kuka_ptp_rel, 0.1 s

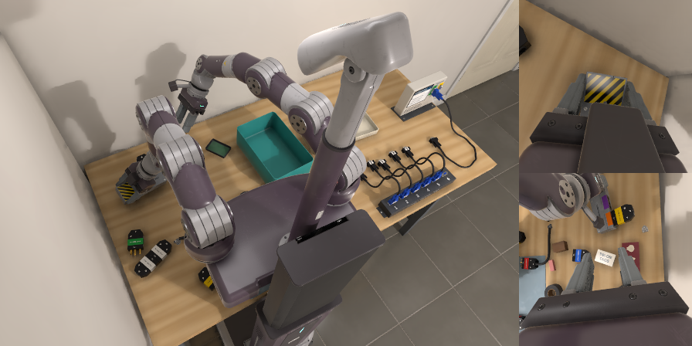R joints -18 53 21 49 -140 -62 -101, 532 99 1025, -17 54 -82, 98 17 -9, 42. L joints 2 62 21 89 87 -40 15, 459 351 859, 11 65 -75, 94 19 30, 64. Torso joints 809. Base. Camera -315 307 2044, 46 -30 -84, -45 -89 7

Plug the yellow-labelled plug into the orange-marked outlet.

L: PTP_REL {A1 0.49, A2 1.47, A3 -2.18, A4 -0.49, A5 6.96, A6 0.16, A7 -5.13}
L: GRIP(53.7)
